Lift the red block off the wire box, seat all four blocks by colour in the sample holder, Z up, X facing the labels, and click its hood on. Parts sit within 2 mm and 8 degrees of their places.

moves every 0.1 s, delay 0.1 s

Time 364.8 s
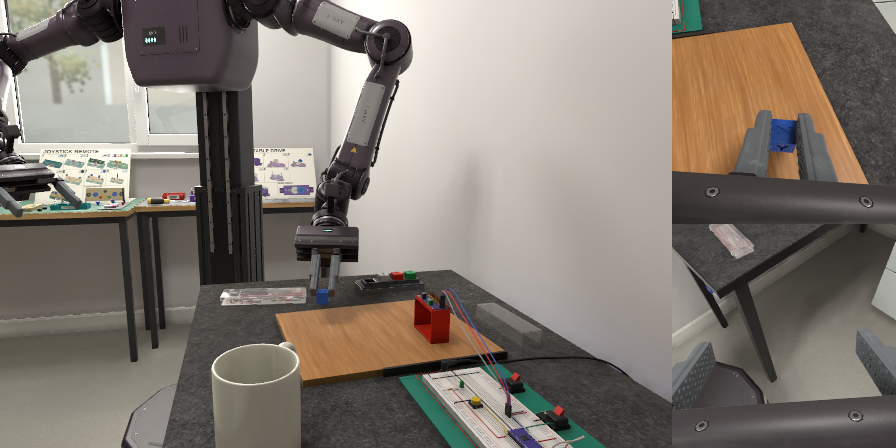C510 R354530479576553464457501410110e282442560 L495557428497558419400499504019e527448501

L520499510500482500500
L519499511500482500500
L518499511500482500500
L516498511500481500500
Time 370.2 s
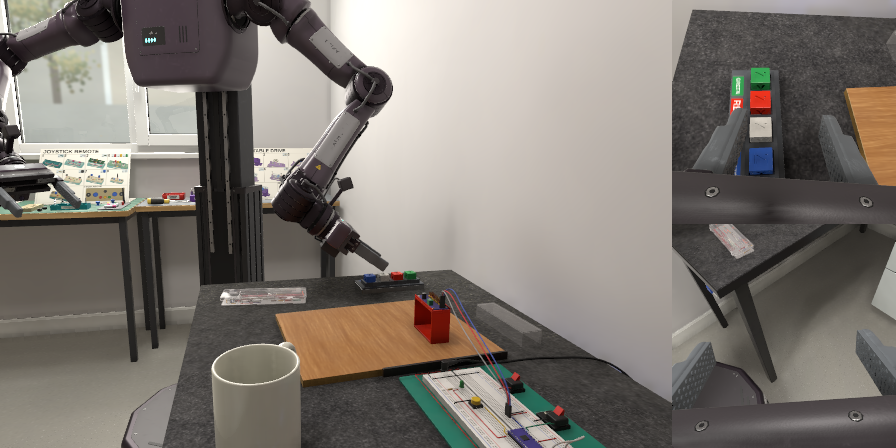C510 R353530479576553464457501410110e282442559 L524556473580559509511500401056e518468518

L524496480499519500500
L524496480499519500500e504494522
L523496480500519500500
L522497480500519500500
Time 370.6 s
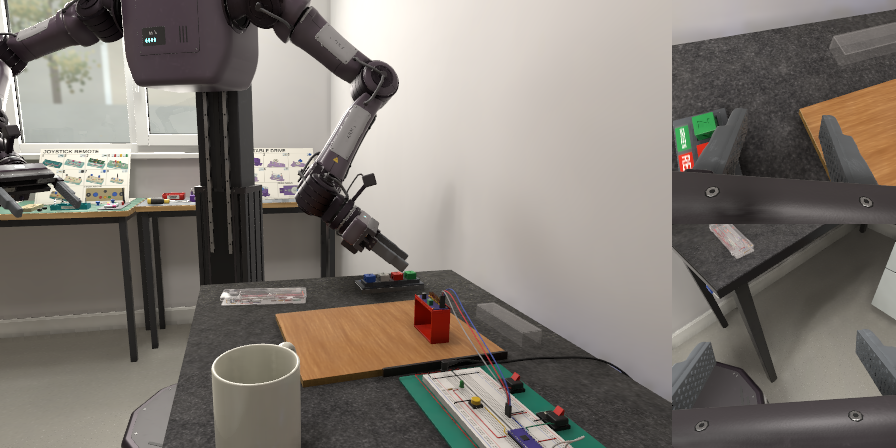C510 R353530479576553464457501410110e282442559 L534554463579560486482500402056e521464526

L522498480500519501500
L522499480500519501500
L522499480499519501500
L522500480499519500500
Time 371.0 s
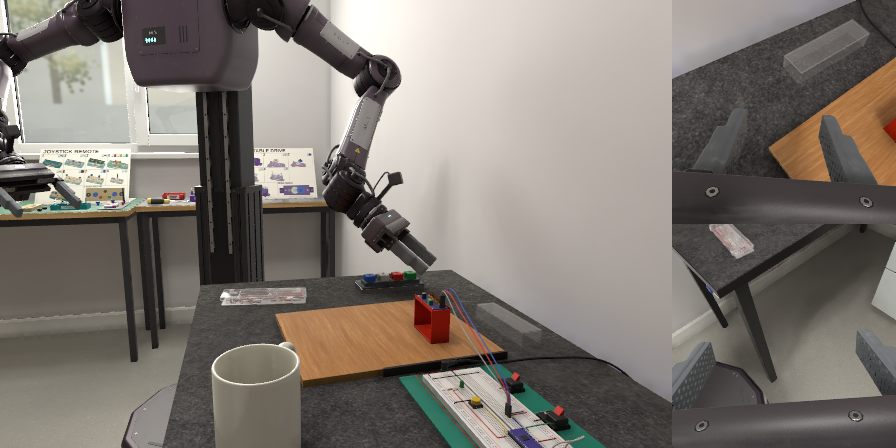C510 R353530479576553464457501410110e282442559 L545553453570560462452500412056e525457534

L521501481500519500500
L521500481500519501500
L520501481500518501500
L520502481500518500500
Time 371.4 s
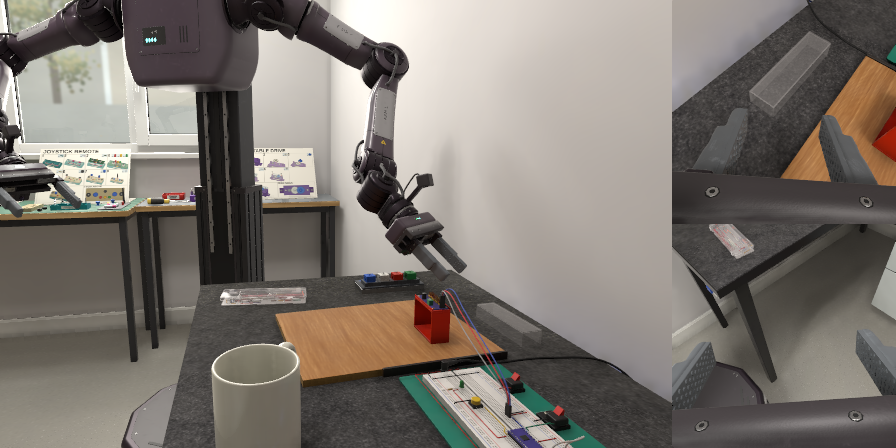C510 R354530479576553464457501410110e282442559 L555554444556561443429500430056e529451531

L520502482500519500500
L520502482500519500500
L519503482501518500500
L517504484501517501500
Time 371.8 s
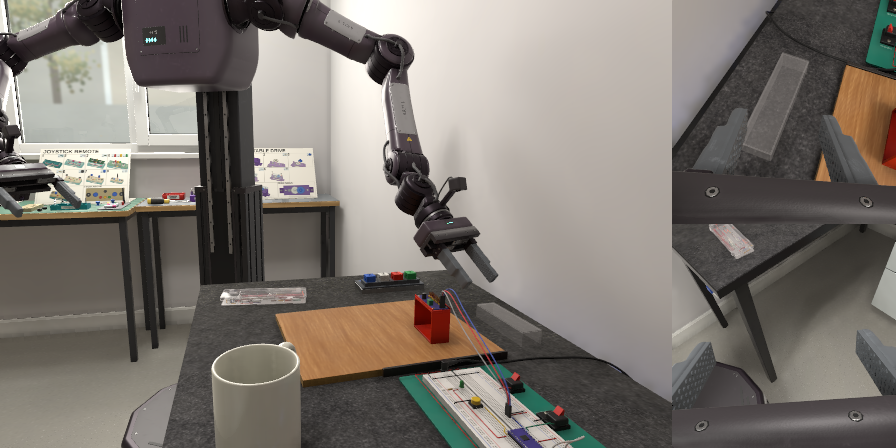C510 R354530479576553464457501410110e282442559 L563555436540561431414500449056e530450526

L515502486500515501500
L511501491500511500500
L506500495500506500500
L502500499500503500500
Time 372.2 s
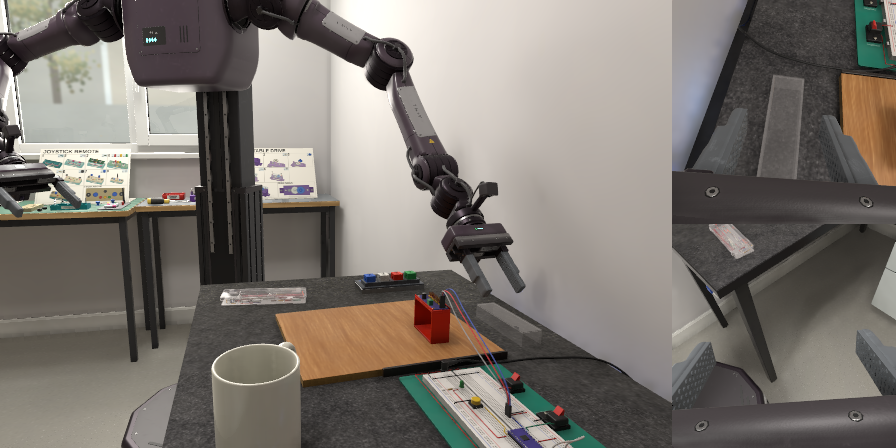C510 R354530479576554464457501410110e282442559 L570557429523562425404500471056e528454520

hold
hold
L500503498
L501509494
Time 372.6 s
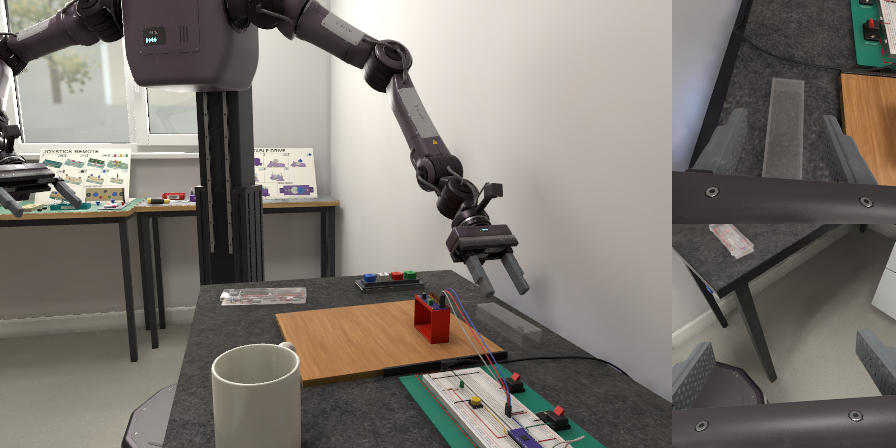C510 R354530479576553464457501410110e282442559 L570557429522562424404500472056e527455519

L500517492
L500522493500501500500
L499519496
L499513499
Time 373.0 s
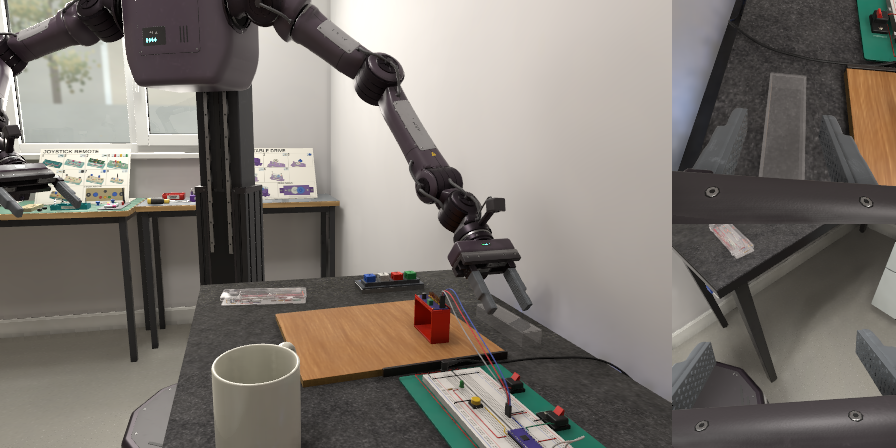C510 R354530479576554464457501410110e282442559 L571564426521562424404500473056e521463514

L499506501
hold
L500499502
L500499502500500500460
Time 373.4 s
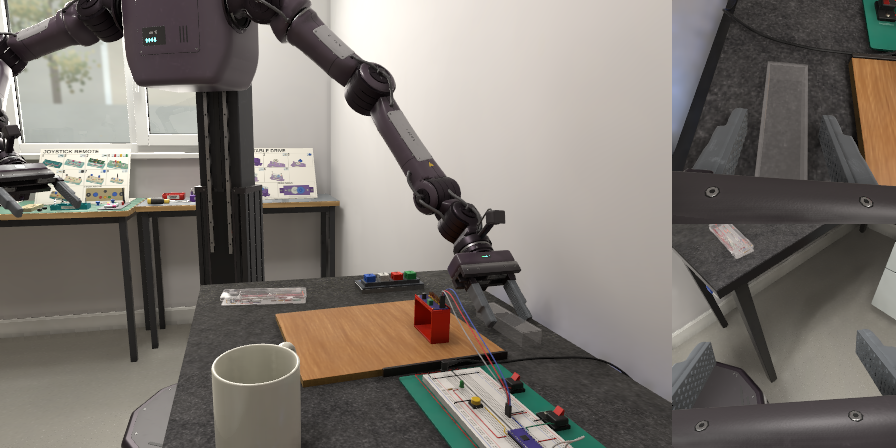C510 R354530479576553464457501410110e282442559 L570568425521562424404500473056e517467511

L499499501500500500460
L499499501500500500460
L500499501
hold
hold
